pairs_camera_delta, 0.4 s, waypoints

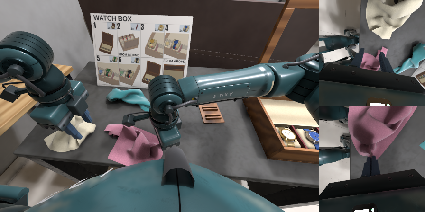R 11 114 425, 0 65 76, -33 -72 62, 2. L -214 58 374, 0 65 76, 16 -75 65, 44. Base. Head 6 49. Camera 431, 0 -66 -75

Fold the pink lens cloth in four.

R: position x=+16 y=+8 z=-9 rotation rx=+0.1 ry=+9.9 rz=+11.4 grip=-2 | L: position x=+16 y=+15 z=+2 rotation rx=-0.1 ry=-0.8 rz=-1.2 | base forward=+0 left=+0 turn_left=+0.0 | head pan=+0.1 tilt=+0.0
